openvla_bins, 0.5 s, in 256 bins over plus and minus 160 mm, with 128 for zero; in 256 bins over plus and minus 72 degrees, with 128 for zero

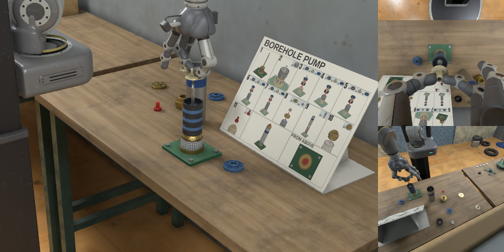R 12 -141 1592, -3 89 45, -55 -39 74, 9, tips 0 -20 158, 30 94 176, 0 12 160, -30 95 176. Base. Camera 806, 2 -90 -44

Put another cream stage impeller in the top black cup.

128 151 140 129 127 127 0 128 128 128 128 128 128 128 128 128 128 128 128 128 128 128
